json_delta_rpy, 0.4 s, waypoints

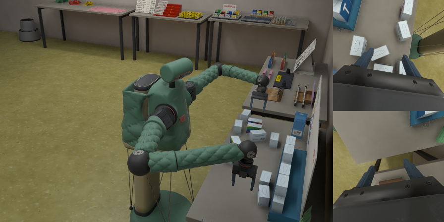R 655 -528 249, 0 0 -100, 100 0 0, 80. L 567 377 237, 0 -57 -82, -100 0 1, 80. Base. Camera 826 -1901 1334, -35 82 -46, 92 39 1

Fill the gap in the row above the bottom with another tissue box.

{"right": {"position": {"x": -0.1, "y": -1.5, "z": -0.7}, "rotation": {"roll": 0.4, "pitch": 0.1, "yaw": 0.5}}, "left": {"position": {"x": 0.0, "y": -1.4, "z": 0.6}, "rotation": {"roll": 0.1, "pitch": -0.1, "yaw": 0.0}}, "base": {"forward": 20.9, "left": 42.6, "turn_left": 0.1}}
